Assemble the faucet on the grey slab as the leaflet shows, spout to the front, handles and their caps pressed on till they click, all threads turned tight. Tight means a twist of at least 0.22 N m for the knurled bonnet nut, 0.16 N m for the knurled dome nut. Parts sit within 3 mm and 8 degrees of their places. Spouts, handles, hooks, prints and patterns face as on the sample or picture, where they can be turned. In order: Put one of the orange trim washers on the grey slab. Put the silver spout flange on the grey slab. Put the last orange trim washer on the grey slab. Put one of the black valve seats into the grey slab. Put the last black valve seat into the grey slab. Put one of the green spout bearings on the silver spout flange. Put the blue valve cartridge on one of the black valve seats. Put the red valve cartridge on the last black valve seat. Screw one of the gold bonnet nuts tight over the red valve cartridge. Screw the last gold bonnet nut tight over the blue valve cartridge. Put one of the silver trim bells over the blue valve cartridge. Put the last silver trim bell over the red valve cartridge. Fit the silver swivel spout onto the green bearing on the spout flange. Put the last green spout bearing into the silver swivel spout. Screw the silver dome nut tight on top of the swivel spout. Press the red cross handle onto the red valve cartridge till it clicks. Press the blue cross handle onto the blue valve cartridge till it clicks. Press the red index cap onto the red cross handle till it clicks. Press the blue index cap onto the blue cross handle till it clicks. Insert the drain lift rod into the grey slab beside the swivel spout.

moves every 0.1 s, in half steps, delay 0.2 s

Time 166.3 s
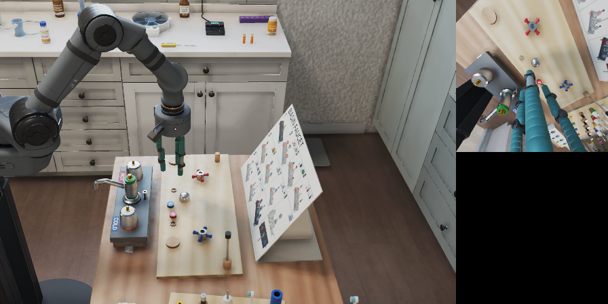C537 R464736544498600500596501526048e426622525

R504582500
R500552500
R500524500
hold
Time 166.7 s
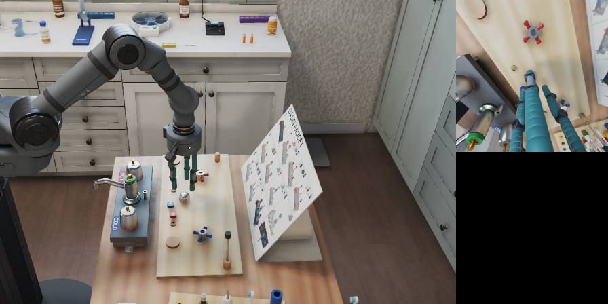C537 R469754545499600500593501536048e436635530

R497502499
hold
hold
hold
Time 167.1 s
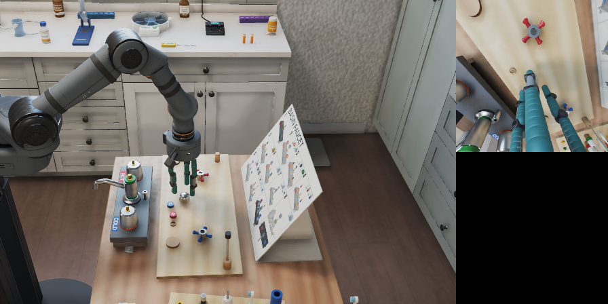C537 R469757545500600500593500536048e437637530

R500520500
R497538499
R500542500
R500532500
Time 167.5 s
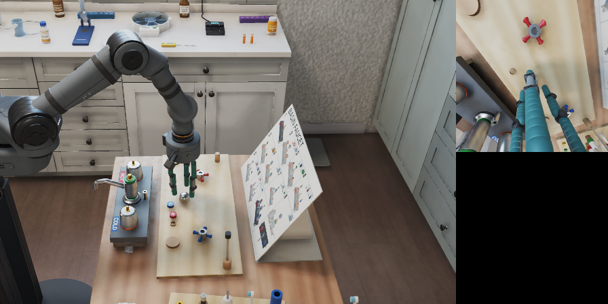C537 R469760545500600500593500536048e437638530

R500518500
R500506500500498500476
R500500500500500500500
R500500500500504500500
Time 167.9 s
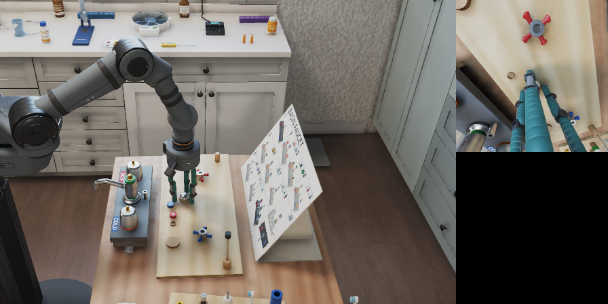C537 R469766545500600500593500536048e440643531

R500500500500502500500
hold
hold
R500478500
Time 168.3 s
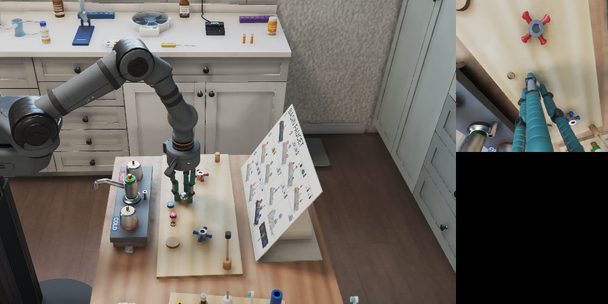C537 R469766545500600500594500535033e440643531

R500456500
R500430500
R497412499
R487404498
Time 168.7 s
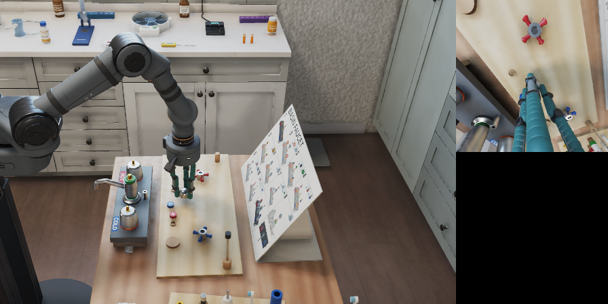C537 R469760545500600500594500535032e438639531

R474408494499498503500
R452422488499490503500
R432438481500480500500
R416456476500478500500
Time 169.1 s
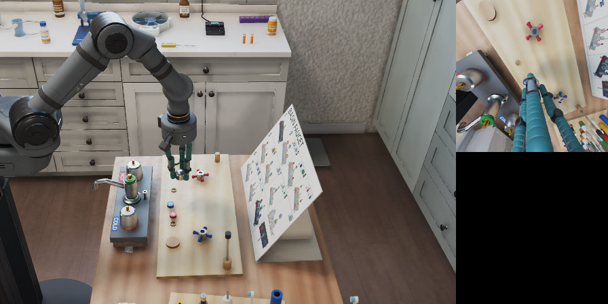C537 R465740544500600500593500536032e429626527

R408466474499478503500
R405472473499478503500
R409476473499478503500
R418482477499480503500
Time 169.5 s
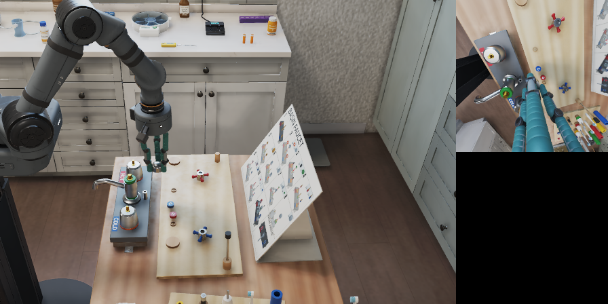C537 R447731539501600500586499551032e414615521

R435490481499484503500
R457508489499490503500
R479522496
R492518498
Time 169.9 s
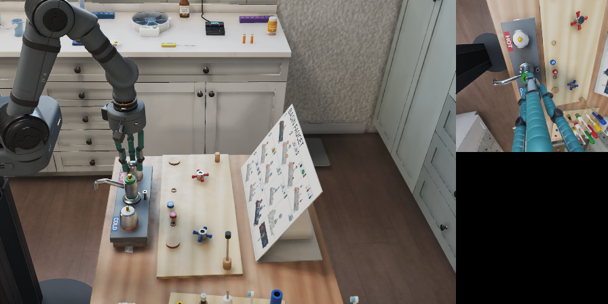C537 R431728534501600500579499562032e400608515

hold
hold
hold
R501508502e503508501
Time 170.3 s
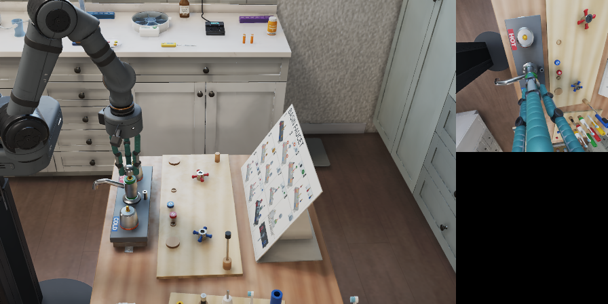C537 R430731534500600500578500562032e401609516

R501518502e509512504
R500520500
R500516500
R500510500
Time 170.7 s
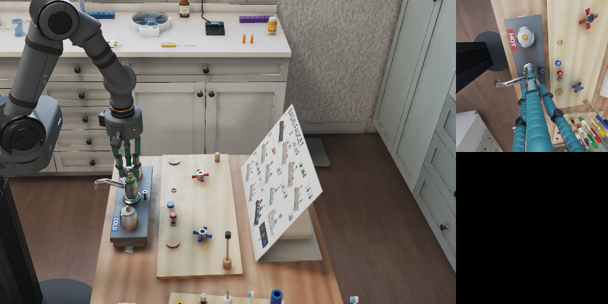C537 R430733534500600500578500562032e402610516

hold
hold
R500504500500544500504
R500504500500588500500
R500504500501606502500
